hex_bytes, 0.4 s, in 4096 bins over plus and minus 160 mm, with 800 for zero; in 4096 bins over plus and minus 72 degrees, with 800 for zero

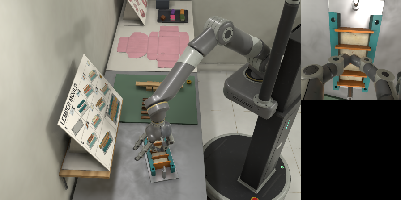R 23 1175 945, 5 100 1, -98 5 -19, 0, tips 0 -13 175, 30 111 168, 0 7 178, -30 110 168. Base. Camera 1269, -1 68 74, 100 2 0

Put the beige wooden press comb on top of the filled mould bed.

73A7FB7EC800800800FFF800800800800800800800800800800800800800800800
